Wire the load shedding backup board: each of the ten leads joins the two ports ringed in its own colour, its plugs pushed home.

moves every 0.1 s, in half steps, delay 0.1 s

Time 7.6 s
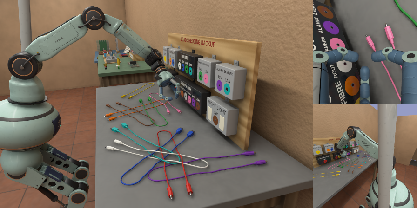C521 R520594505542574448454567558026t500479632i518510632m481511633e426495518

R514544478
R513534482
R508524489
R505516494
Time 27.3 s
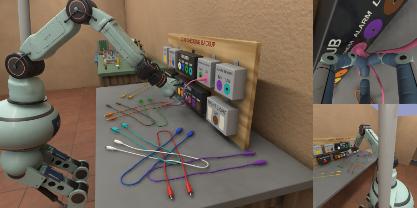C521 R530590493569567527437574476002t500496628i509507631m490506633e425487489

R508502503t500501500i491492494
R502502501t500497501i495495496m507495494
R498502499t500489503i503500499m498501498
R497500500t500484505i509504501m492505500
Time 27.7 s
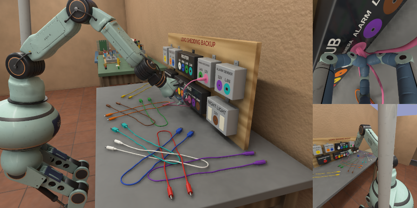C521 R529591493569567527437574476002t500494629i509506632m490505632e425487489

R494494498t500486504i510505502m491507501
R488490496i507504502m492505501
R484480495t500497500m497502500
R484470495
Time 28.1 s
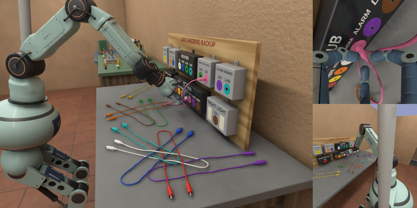C521 R527588493569567527437574476026t500479633i518510633m482511632e423484489

R482460494500500497500
R480454497498498496500
R464460508497486498500
R446476519495472496500
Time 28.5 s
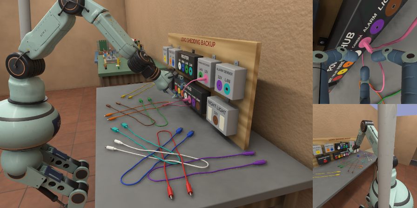C521 R521579493570566529440575473027t500478633i518511633m482511632e416477489

R435498531494460498500
R429516539493450500500
R428520543494446501500
R427518541494444501500
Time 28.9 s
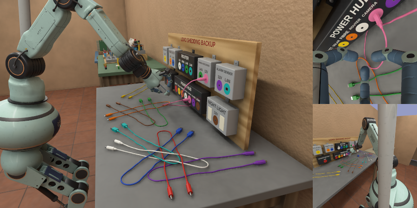C521 R508580500560566545452574453027t500478633i518511633m482511632e413474488

R425520541493444500500
R425522541494444501500
R428524543495444504500
R434526545495444504500
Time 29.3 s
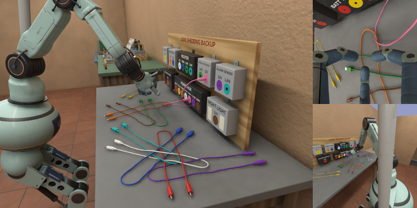C521 R491584510538569562476572435027t500478633i518511633m482511632e413474488

R444524548495444504500
R454522548494444505500
R468520543495450506500
R479518539495454506500
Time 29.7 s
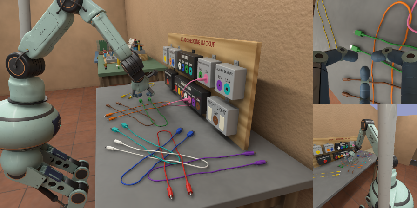C521 R479589520508573568502568427027t500478633i518511633m482511632e417477490

R484522538494460508500
R487528538496468509500
R491532533498480506500
R492530527499490504500
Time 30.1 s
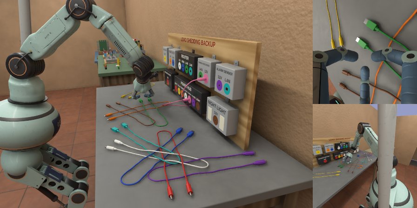C521 R475595528486575565519566428027t500478633i518511633m482511632e423484494

R495518516500496503500
hold
R500500500
R500500500500500500500
R500502503
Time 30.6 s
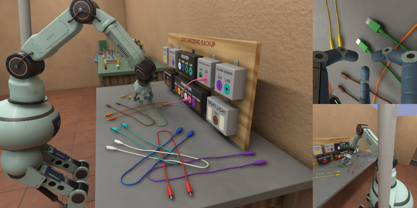C521 R474598531483574565520567428027t500478633i518511633m482511632e425487496

R499510514500496500500
R498520526500492500500
R497526528
R496528522
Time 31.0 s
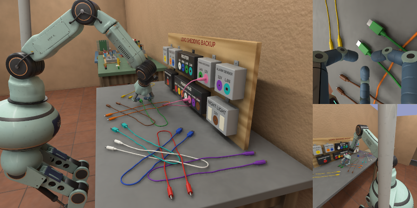C521 R474601535480574564522567429027t500478633i518511633m482511632e427490498

R495524514
R497518508
hold
hold
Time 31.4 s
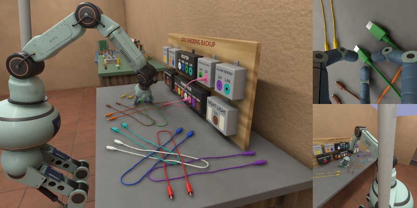C521 R473605538480574564522567429027t500478633i518511633m482511632e428492499

hold
R500502500t500506500i495497500m504498500
R500504500
R500506500
Rt500504500i495498500m504498501
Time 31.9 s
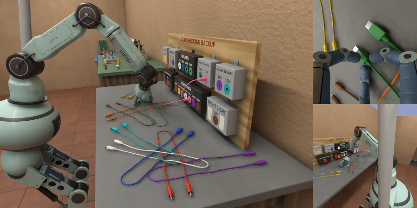C521 R473606538480575564522567429018t500483633i515508633m484508632e428492499

R499504502502500501500t500504500i495498500m504499501
Rt500504500i495498500m505499500
Rt500504500i495498500m505499500
Rt500505500i495498500m505499500
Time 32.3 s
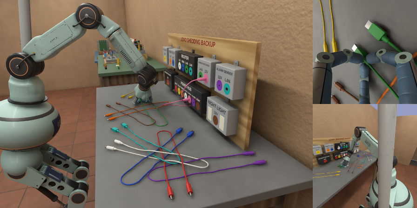C521 R473606538480574564522567429008t500488633i510505633m488505633e428493499

Rt500505500i495498500m505499500
Rt500501499i497499498m503500498
Rt500503497i494497495m505498495
Ri494497494
R500494500t500502498
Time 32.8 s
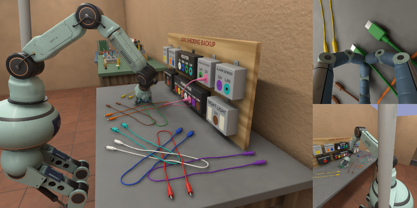C521 R473606538480574564522567429005t500490632i509504634m489505633e429493499

R500486500i495498495
R500472500
R500466500t500501500i495498497
R500476500
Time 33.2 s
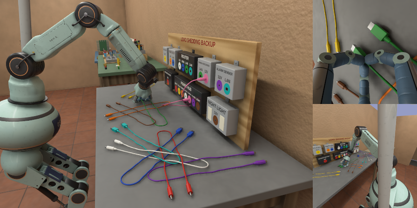C521 R473603538480574564522567429003t500491631i508504632m490505632e427491499

hold
hold
Rm505498497
R500496500t500502499i494498496m507498497
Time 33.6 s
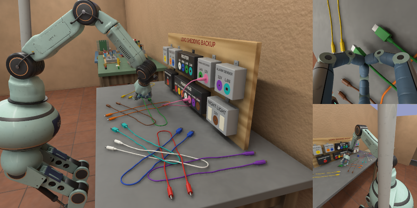C521 R473600538480574564522567429003t500492631i508504633m490504632e426489499

R500478497500502497500t500504497i491496493m510496494
R500458490499506494500t500505497i489495492m511495493
R501448471502516494500t500505497
R505446449504530495500
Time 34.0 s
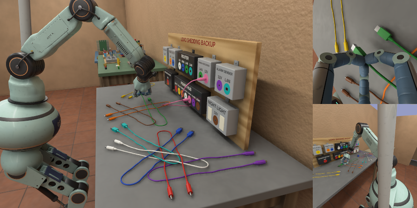C521 R473593536484575565521567428002t500493630i508503633m490504633e423485499

R511452431502540497500
R516456422504546498500
R521460418504548498500
R525460419503550500500
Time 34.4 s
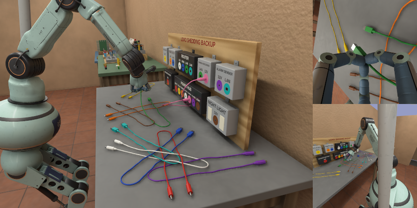C521 R477582518511572568497569427002t500493630i508503633m490504633e412473490

R534458421502550501500
R543454422502550501500
R553448422500550500500
R559444421501550498500
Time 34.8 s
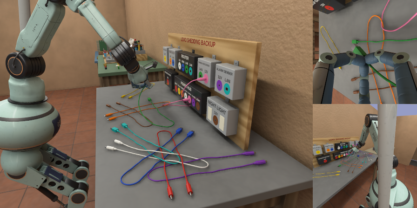C521 R486573503532572562472570434002t500493630i508503633m490504633e407468487

R557446423503548500500
R559444421503548500500
R560446423501548498500
R561452425501550498500
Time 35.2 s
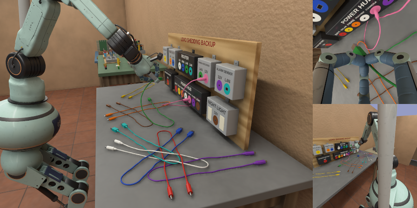C521 R499561485553571547451571449002t500493630i508503633m490504633e402465484

R561462428503550500500
R562472434506550499500
R563482442507546498500
R561492455505540496500
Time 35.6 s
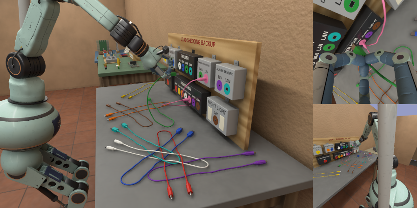C521 R513553469567569527436572473002t500493630i508503633m490504633e402465483

R561504471504532495500
R562512487504520495500
R553516499501508496500
R540516507501500496500
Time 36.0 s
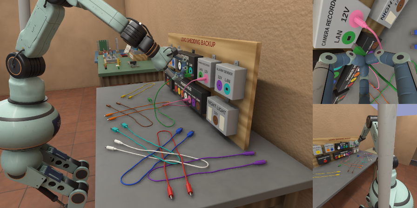C521 R526554463573567516434574489001t500493630i508503633m490504633e408470482

R520508507
hold
hold
hold
